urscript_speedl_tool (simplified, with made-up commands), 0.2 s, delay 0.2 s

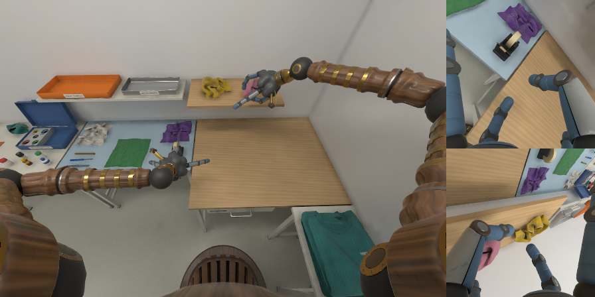R 130 501 757, -61 66 44, -55 -75 36, 40, tips 0 -30 179, 146 0 158, 0 29 179, -146 0 157. L -226 721 475, -3 71 71, -2 -71 70, 49, tips 0 34 179, 144 0 160, 0 -34 179, -146 0 157. Base. Head 0 52. Camera 1731, 0 79 61, 100 0 0

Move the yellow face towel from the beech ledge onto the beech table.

right: speedl(in_tool([-0.051, 0.074, 0.123, -0.02, 0.26, -0.19]), a=5)
right: rq_move(203)
right: set_thumb([0.000, 0.000, 0.000])
right: set_index([0.000, 0.000, 0.000])
right: set_middle([0.000, 0.000, 0.000])
right: set_ring([0.000, 0.000, 0.000])
left: speedl(in_tool([0.002, 0.000, 0.000, 0.00, 0.00, 0.00]), a=5)
left: rq_move(191)
left: set_thumb([0.000, 0.000, 0.000])
left: set_index([0.000, 0.000, 0.000])
left: set_middle([0.000, 0.000, 0.000])
left: set_ring([0.000, 0.000, 0.000])
set_base([0.000, 0.000, 0.00])
set_head([0.00, 0.00])
